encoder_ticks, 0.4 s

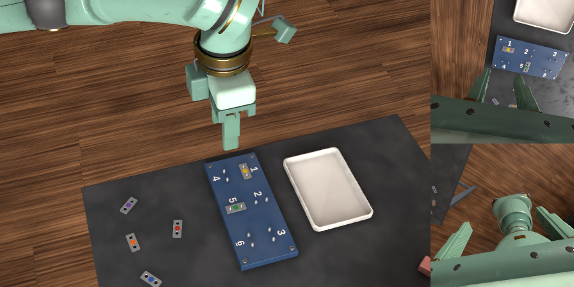R joints 128 7 -89 90 -100 114 -133, 410 35 276, 0 0 -100, 0 -100 0, 110. L joints 55 65 -25 87 125 -143 -72, 479 511 110, 1 1 -100, 70 -71 0, 41. Torso joints 278. Camera 725 44 695, -32 57 -76, 88 48 -1
3502,2123,1030,3077,911,3349,535,110,2677,2787,1762,3036,3474,426,1231,41,278

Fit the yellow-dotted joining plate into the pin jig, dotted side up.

3502,2123,1030,3077,911,3349,535,110,2725,2860,1707,3112,3593,407,1312,48,278
